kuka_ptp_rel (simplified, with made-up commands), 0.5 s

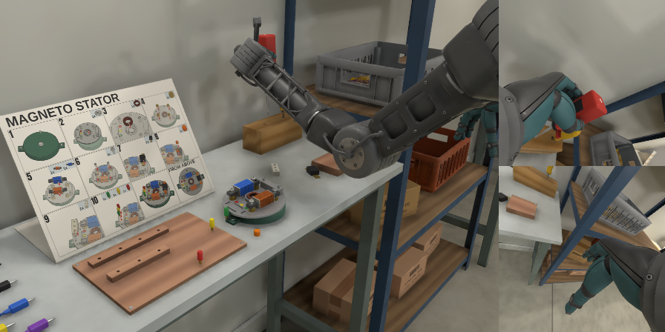R joints 77 31 -103 131 33 -91 103, 384 -29 109, 0 0 -100, 100 1 0, 96, tips 15 -12 123, 21 106 124, 4 106 125, -13 107 122. L joints 35 15 20 76 55 -54 45, 745 389 279, 58 -81 -10, -79 -59 18, 34, tips 0 -23 122, 21 -71 126, 4 -73 127, -14 -76 122. Torso joints 406. Base. Camera -503 779 529, 88 -25 -41, -27 -96 1

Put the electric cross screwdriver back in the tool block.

L: PTP_REL {A1 -0.17, A2 -0.58, A3 -0.03, A4 -1.87, A5 0.62, A6 1.59, A7 -1.87}
L: GRIP(19.2)
